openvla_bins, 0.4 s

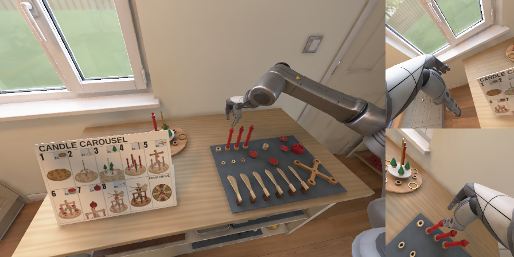R 169 -37 662, -2 72 69, -34 -66 67, 15, tips 15 29 134, 16 73 136, 7 47 80, -11 44 71. L -539 -32 282, 1 75 66, 41 60 -69, 104, tips 9 10 133, 25 -112 135, 6 -113 135, -11 -113 131. Base. Camera 1389, 0 -75 -66

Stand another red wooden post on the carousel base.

137 138 133 128 128 128 36 128 128 128 128 128 128 128 128 128 128 128 128 128 128 128 128 128 128 255 128 128 128 128 128 128 128 128 128 128 128 128 128 128 128
